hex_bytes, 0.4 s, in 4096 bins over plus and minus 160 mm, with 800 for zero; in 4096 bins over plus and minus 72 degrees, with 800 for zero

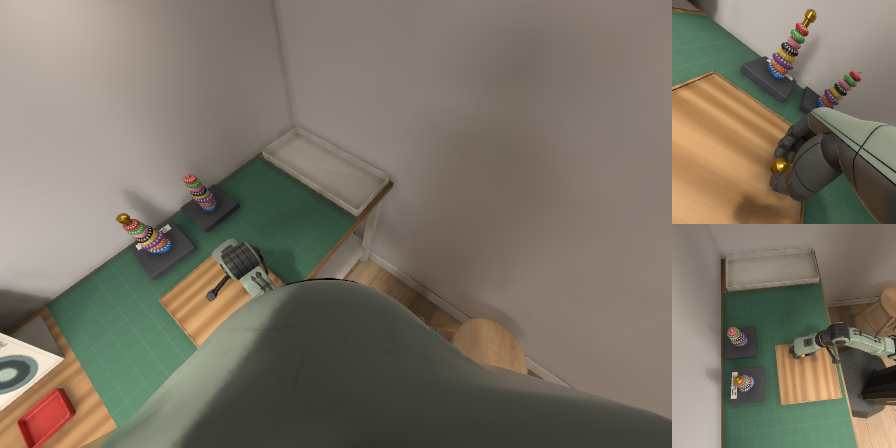R -323 743 295, 0 100 0, -73 0 68, 24, tips 19 33 149, 31 74 150, 8 76 150, -13 49 79. Base. Camera 780, 0 84 54, 100 0 0

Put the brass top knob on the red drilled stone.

7C48FF6C2800800792EF18038027FA7F57EE7F38007E87F08008017D2800800800
